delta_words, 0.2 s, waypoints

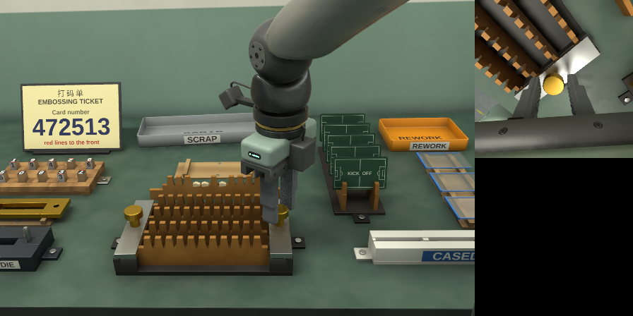R 47 374 558, 0 100 0, 62 0 79, 33. Camera 1239, -1 47 88, 100 3 0

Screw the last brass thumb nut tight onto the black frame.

R right 0 ccw 52
